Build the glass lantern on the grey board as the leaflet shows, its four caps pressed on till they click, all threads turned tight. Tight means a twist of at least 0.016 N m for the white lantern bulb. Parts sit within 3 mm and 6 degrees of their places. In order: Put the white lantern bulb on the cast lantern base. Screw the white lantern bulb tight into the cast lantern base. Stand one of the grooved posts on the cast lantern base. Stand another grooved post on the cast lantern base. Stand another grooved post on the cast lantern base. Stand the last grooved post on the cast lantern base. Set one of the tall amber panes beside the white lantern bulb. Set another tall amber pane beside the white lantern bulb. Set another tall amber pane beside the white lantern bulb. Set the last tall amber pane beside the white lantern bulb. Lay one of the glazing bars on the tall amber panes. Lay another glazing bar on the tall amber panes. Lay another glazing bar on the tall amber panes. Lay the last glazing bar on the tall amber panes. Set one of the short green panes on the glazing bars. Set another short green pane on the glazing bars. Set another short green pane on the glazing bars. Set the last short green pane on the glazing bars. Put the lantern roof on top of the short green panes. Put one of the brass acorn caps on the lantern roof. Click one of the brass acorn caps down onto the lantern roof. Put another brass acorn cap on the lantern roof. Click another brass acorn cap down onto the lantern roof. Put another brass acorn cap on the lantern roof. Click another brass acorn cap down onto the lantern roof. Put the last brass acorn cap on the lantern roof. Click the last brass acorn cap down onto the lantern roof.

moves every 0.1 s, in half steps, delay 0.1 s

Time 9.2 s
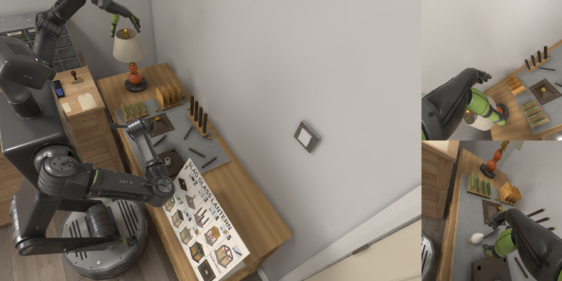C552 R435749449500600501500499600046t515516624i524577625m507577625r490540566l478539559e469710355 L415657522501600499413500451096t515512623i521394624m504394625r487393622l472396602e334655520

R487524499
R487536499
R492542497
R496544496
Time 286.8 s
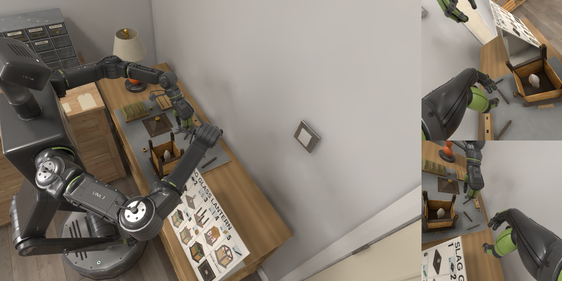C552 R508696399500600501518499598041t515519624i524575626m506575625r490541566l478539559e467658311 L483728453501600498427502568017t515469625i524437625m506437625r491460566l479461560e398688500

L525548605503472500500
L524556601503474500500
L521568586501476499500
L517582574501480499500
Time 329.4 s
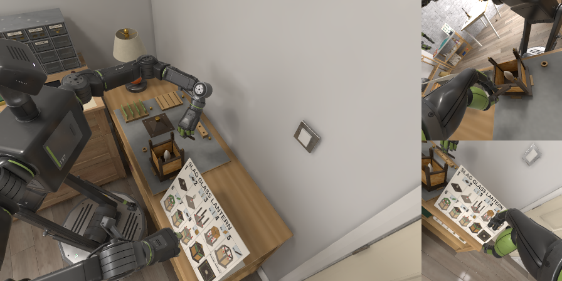C552 R479696304500600501577499564041t515519624i524575626m506575625r490541566l478539559e391658263 L485727438501600500556500583004t516464625i524444625m507444625r491459559l480462554e440682496

L405468443499542502500
L402484440499542502500
L403504442500540503500
L413520449500536503500
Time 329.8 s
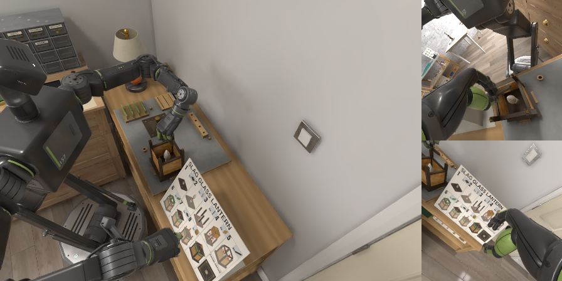C552 R479696304500600501577499564041t515519624i524575626m506575625r490541566l478539559e391658263 L464721425501600500579499562004t516464625i524444625m507444625r491459559l480462554e440681496

L444530468499524502500e510510487
L473532486499512502500
L491518495
L496506499
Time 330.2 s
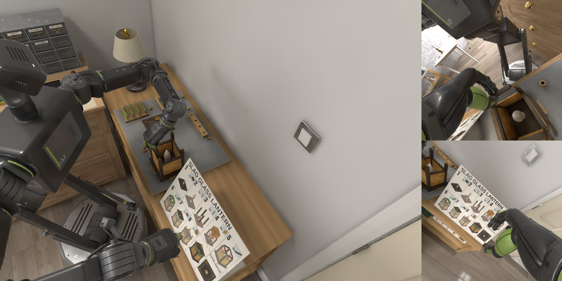C552 R479696304500600501577499564041t515519624i524575626m506575625r490541566l478539559e391658263 L453728419500600500587499549004t516464625i524444625m507444625r491459559l480462554e442683493

hold
hold
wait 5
L498504503
L498512506
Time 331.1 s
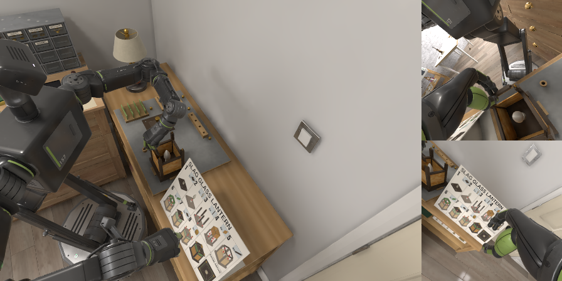C552 R479696304500600501577499564041t515519624i524575626m506575625r490541566l478539559e391658263 L453728419500600500587500549004t516464625i524444625m507444625r491459559l480462554e442683493

L498514503
L499514502502500501500
L497512500
L496508499
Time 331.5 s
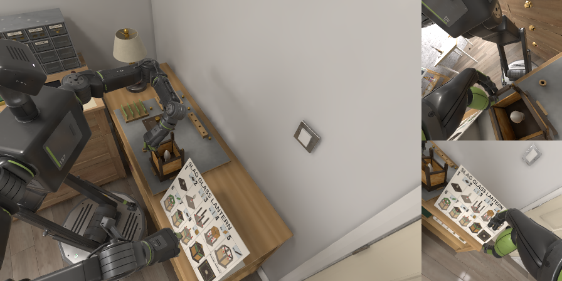C552 R479696304500600501577499564041t515519624i524575626m506575625r490541566l478539559e391658263 L453731419500600500587500549004t516464625i524444625m507444625r491459559l480462554e442685493

L494506498
L494506498
L496504499
L498502503
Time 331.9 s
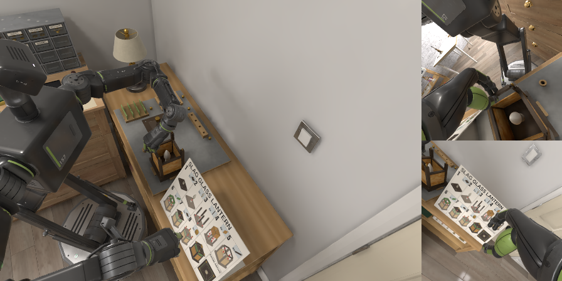C552 R479696304500600501577499564041t515519624i524575626m506575625r490541566l478539559e391658263 L453733419499600501587500549004t516464625i524444625m507444625r491459559l480462554e442686493

L499500504
L502500504
L503502502
L501502498
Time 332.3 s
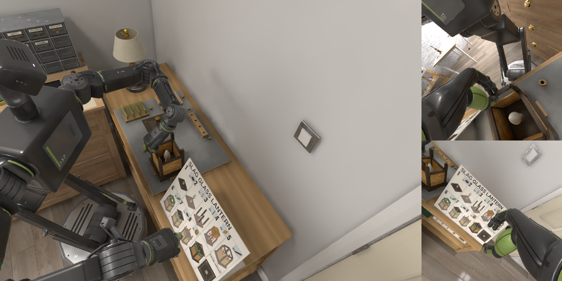C552 R479696304500600501577499564041t515519624i524575626m506575625r490541566l478539559e391658263 L453734419499600501587500549004t516463625i524444625m507444625r491459559l480462554e442686493

L498502499
L494502501
hold
hold
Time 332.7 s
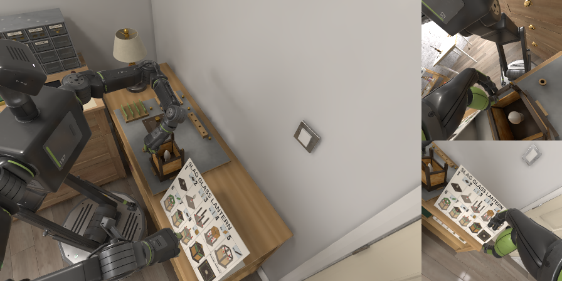C552 R479696304500600501577499564041t515519624i524575626m506575625r490541566l478539559e391658263 L453735419499600501587500549004t516463625i524444625m507444625r491459559l480462554e442686493

hold
L497506500
L496514499
L497518500
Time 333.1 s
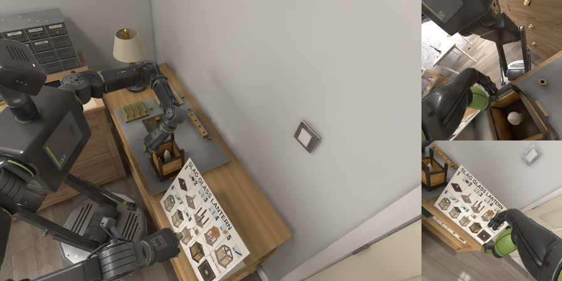C552 R479696304500600501577499564041t515519624i524575626m506575625r490541566l478539559e391658263 L453736419499600501587500549004t516464625i524444625m507444625r491459559l480462554e442687493

L500520503
L502520504
L502518501500502500500
L499518502
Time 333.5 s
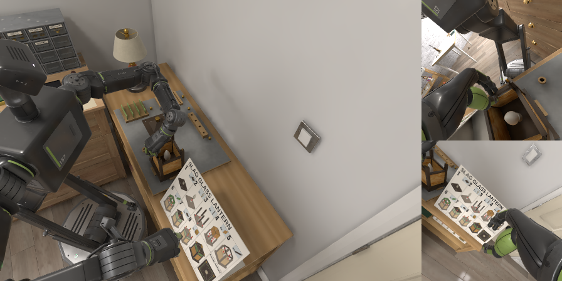C552 R479696304500600501577499564041t515519624i524575626m506575625r490541566l478539559e391658263 L453741419499600501587500549004t516463625i524444625m507444625r491459559l480462554e441689493

L497518500
L497514500
L497512500
L497508500
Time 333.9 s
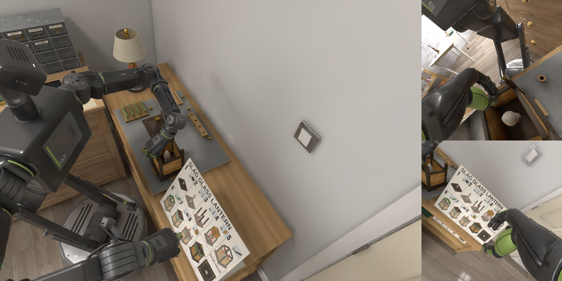C552 R479696304500600501577499564041t515519624i524575626m506575625r490541566l478539559e391658263 L453744419499600501588500548004t516463625i524444625m507444625r491459559l480462554e441691492

L497506500
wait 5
L499500502
hold
hold
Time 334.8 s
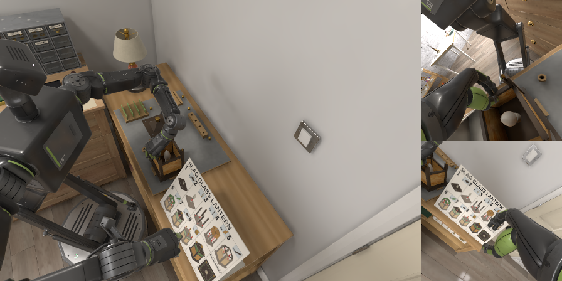C552 R479696304500600501577499564041t515519624i524575626m506575625r490541566l478539559e391658263 L453746419499600500587500548004t516464625i524444625m507444625r491459559l480462554e441691492

Lt501486495i499506498m499506497
Lt501500500i500501500m500501500
Lt500502500i500498500m500498500
Lt500504500i500496500m500496500
Lt499505500i500493500m500493500r500500502l500500501
L499500502t499504499r500502503l500500502
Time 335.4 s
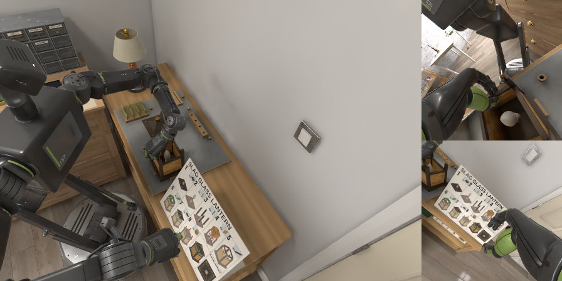C552 R479696304500600501577499564041t515519624i524575626m506575625r490541566l478539559e391658263 L453746419499600501587500548009t516467625i524442625m507442625r491459559l480462554e441691492

Lt499502499i500497500r500502503l499499504
Lr500501503
Lt500499500m499500500l500499503
Lr500500502
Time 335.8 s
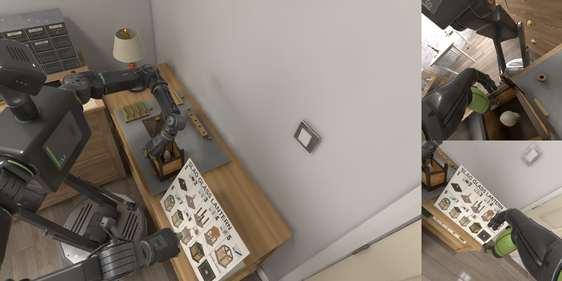C552 R479696304500600501577499564041t515519624i524575626m506575625r490541566l478539559e391658263 L453746419499600501588500548018t515470624i524437625m507437625r491461562l479461557e441691492

hold
Lr499500502l500500501
Li499500500
L499490502r500499501
L499476502r500499501
L497452500e504478501
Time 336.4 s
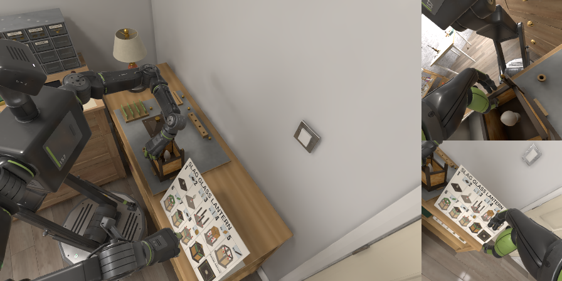C552 R479696304500600501577499564041t515519624i524575626m506575625r490541566l478539559e391658263 L453745419499600501588500548017t515469624i523437625m506437625r490461565l479461560e441691492

L497424500e505468504
L499404502e506464502
L499398502e507460501
L497410500e508466496
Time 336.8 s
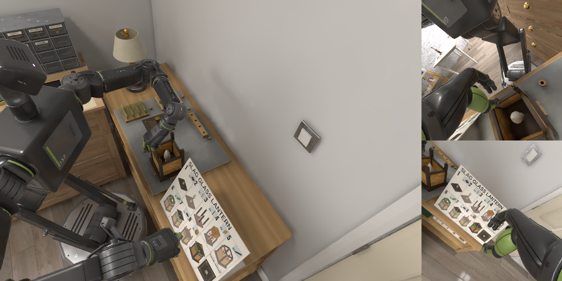C552 R479696304500600501577499564041t515519624i524575626m506575625r490541566l478539559e391658263 L453728419500600500588500548017t515469624i523437625m506437625r490460566l479461560e442685493

L497434500e507476495
L497466500e503486500
L499498502
L499512502
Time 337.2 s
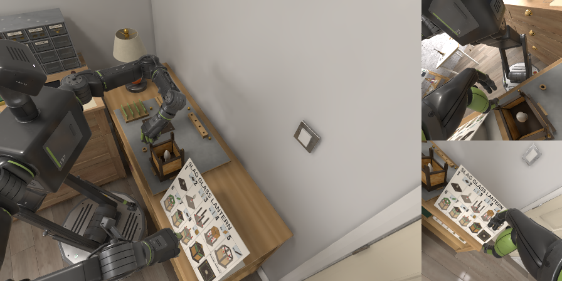C552 R479696304500600501577499564041t515519624i524575626m506575625r490541566l478539559e391658263 L453716419500600501588500548017t515469624i523437625m506437625r490460566l479461560e443679493

hold
hold
hold
B500500502
B499500509
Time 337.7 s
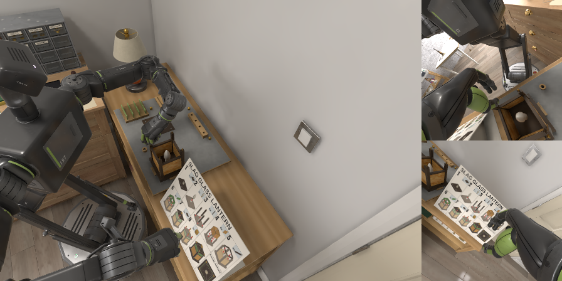C552 R479696304500600501577499564041t515519624i524575626m506575625r490541566l478539559e391658263 L453718419499600501588500548017t515469624i523437625m506437625r490460566l479461560e443680493

B498499520
B497499531
B497499541
B496499549
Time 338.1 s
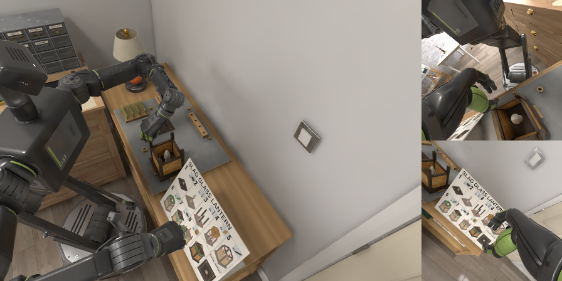C552 R483696311500600501573499568041t515519624i524575626m506575625r490541566l478539559e397658265 L450718424499600501585500553017t515469624i523437625m506437625r490460566l479461560e436680497

L499500501 B495499557
B494498564
B494498569
B494498573
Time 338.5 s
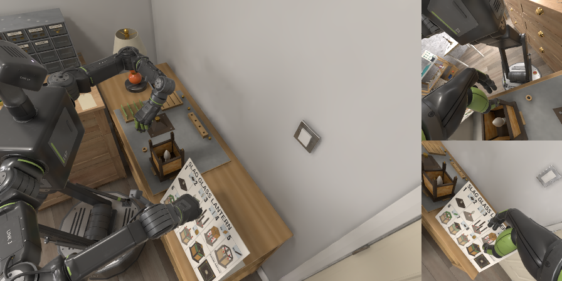C552 R493696333500600501560499580041t515519624i524575626m506575625r490541566l478539559e416658273 L441718439499600501574500567017t515469624i523437625m506437625r490460566l479461560e415680508

B493498577
B493498579
B493498577
B493498575
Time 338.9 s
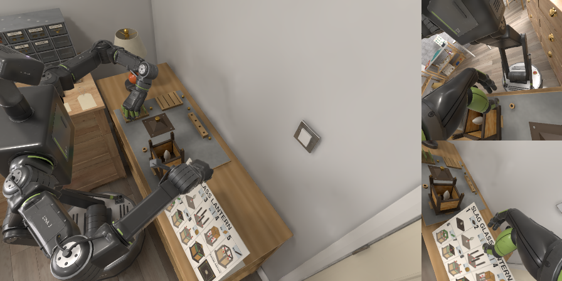C552 R500696365500600501540499592041t515519624i524575626m506575625r490541566l478539559e439658288 L425718456499600500557500582017t515469624i523437625m506437625r490460566l479461560e383680517

B494498573
B494498568
B494498563
B495498555
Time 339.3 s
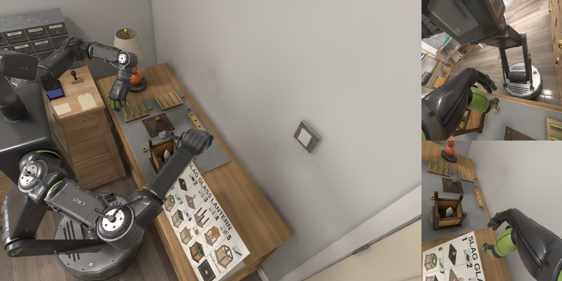C552 R499696396500600501519499598041t515519624i524575626m506575625r490541566l478539559e457658308 L406718468499600500537500593017t515469624i523437625m506437625r490460566l479461560e351680518

B496499547
B497499538
B498499529
B499500518
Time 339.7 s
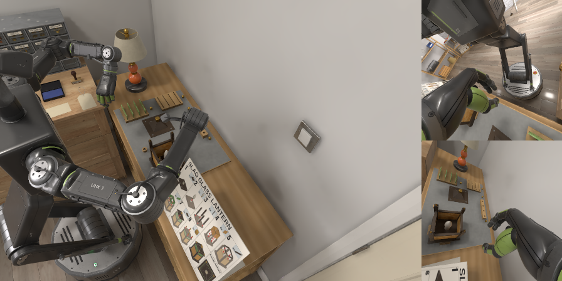C552 R495696416500600501504499600041t515519624i524575626m506575625r490541566l478539559e467658323 L392718473499600500522500597017t515469624i523437625m506437625r490460566l479461560e331680515

hold
hold
hold
hold
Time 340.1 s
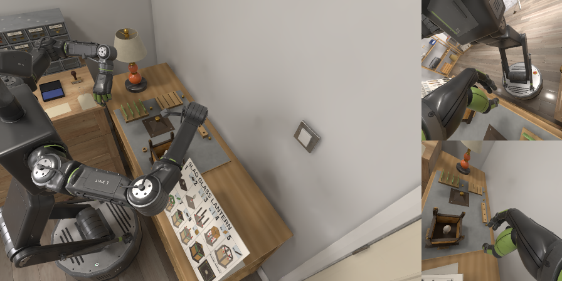C552 R494696420500600501501499600041t515519624i524575626m506575625r490541566l478539559e469658326 L389718474499600500519500598017t515469624i523437625m506437625r490460566l479461560e326680514

hold
hold
E499500
E485500
E458500
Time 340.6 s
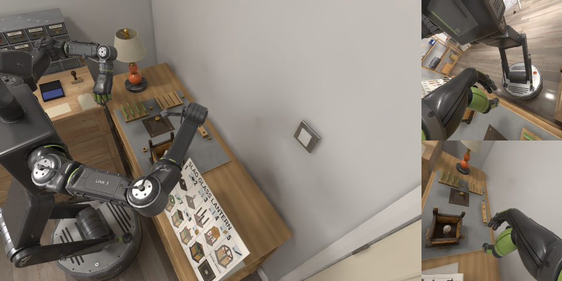C552 R494696420500600501501499600041t515519624i524575626m506575625r490541566l478539559e468658326 L389718474499600500519500598017t515469624i523437625m506437625r490460566l479461560e326680514

E425500
E395500
E375500
E369500
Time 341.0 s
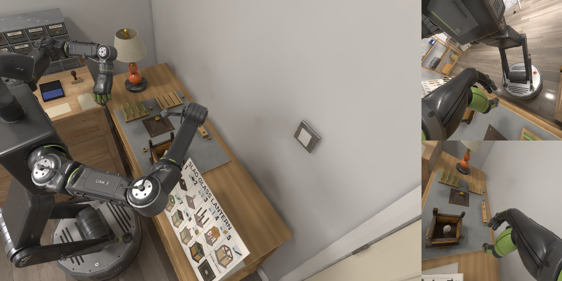C552 R494696420500600501501499600041t515519624i524575626m506575625r490541566l478539559e468658326 L389718474499600500519500598017t515469624i523437625m506437625r490460566l479461560e326680514

E378500
E401500
E435500
hold
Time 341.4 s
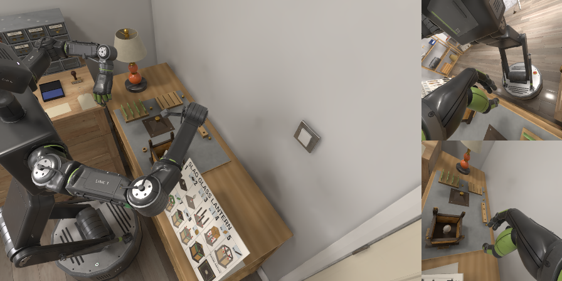C552 R494696420500600501501499600041t515519624i524575626m506575625r490541566l478539559e468658326 L389718474499600500519500598017t515469624i523437625m506437625r490460566l479461560e326680514

hold
hold
hold
hold
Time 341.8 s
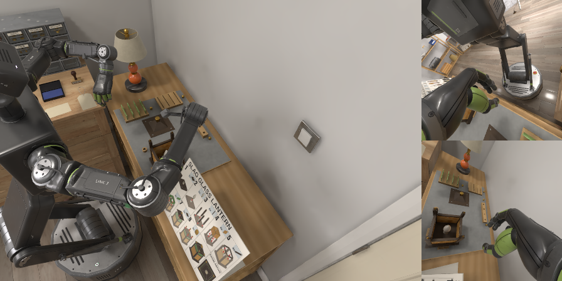C552 R494696420500600501501499600041t515519624i524575626m506575625r490541566l478539559e468658326 L389718474499600500519500598017t515469624i523437625m506437625r490460566l479461560e326680514

hold
R498486499 L498498506500486500500t500498500i500502500m500502500
R498470499 L500498517501470498500t500497499i500501499m500502499
R496446499 L500500532502446497500t501491498i500504499m500505498r500499498l500500498
R496426499 L500504544501426496500t500497499i500501500m500502499r500499500l501500500
